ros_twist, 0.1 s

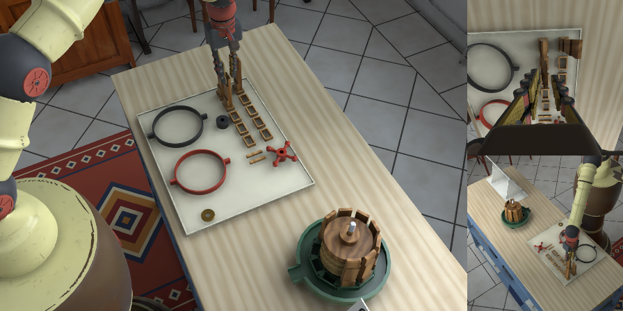R 718 205 155, 0 -1 -100, 97 -26 0, 22. Base. Camera 127 -645 1163, 34 48 -81, 78 -62 -5

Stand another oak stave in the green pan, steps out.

twist: {linear: {x: -0.001, y: 0.002, z: -0.014}, angular: {x: 0.00, y: 0.00, z: 0.00}}
gripper: {position: 0.000}
cmd_vel: {linear: {x: 0.000, y: 0.000}, angular: {z: 0.00}}
